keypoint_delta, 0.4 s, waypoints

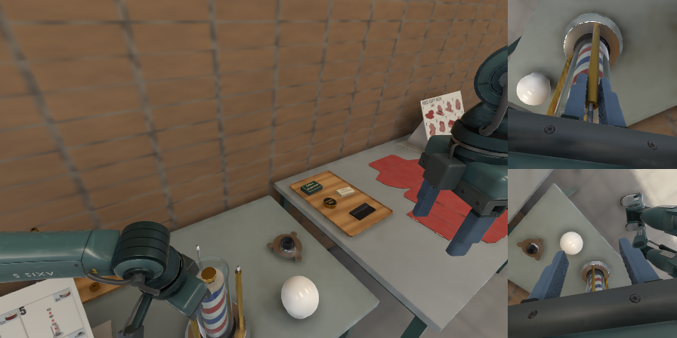R 267 254 250, 0 100 -1, 4 -1 -100, 64. L -120 459 248, 11 98 19, -86 0 50, 15. Base. Head -8 32. Camera 685, 0 53 85, 100 0 0

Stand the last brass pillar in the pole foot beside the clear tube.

L500498500489500506511500494 B500500500
